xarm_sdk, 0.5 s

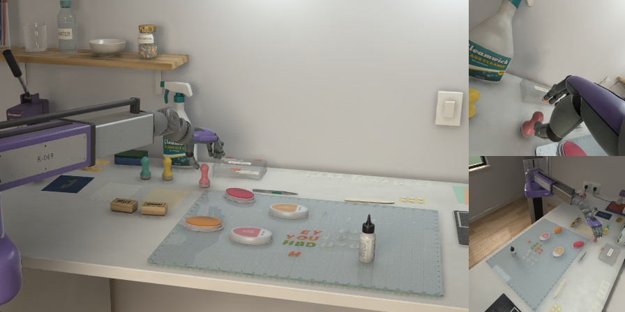R 810 432 84, 31 17 -93, 91 21 35, 48, tips 15 16 122, 21 79 123, 4 79 123, -12 79 120, -28 82 106. Camera -149 -1307 709, 50 82 -30, 86 -52 1
arm.set_servo_cartesian([810.2, 431.6, 84.2, 159.7, -5.2, 105.1])
arm.set_gripper_position(436)
arm.move_thumb(15.3, 16.4, 121.7)
arm.move_index(21.2, 78.9, 122.9)
arm.move_middle(4.1, 79.5, 122.9)
arm.move_ring(-12.3, 79.4, 119.8)
arm.move_little(-28.0, 81.8, 106.4)

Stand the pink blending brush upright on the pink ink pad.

arm.set_servo_cartesian([809.6, 431.7, 57.5, 159.3, -5.4, 105.6])
arm.set_gripper_position(425)
arm.move_thumb(14.3, 16.4, 121.7)
arm.move_index(20.1, 77.0, 122.9)
arm.move_middle(4.1, 77.6, 122.9)
arm.move_ring(-12.4, 79.0, 119.7)
arm.move_little(-28.0, 80.7, 106.4)
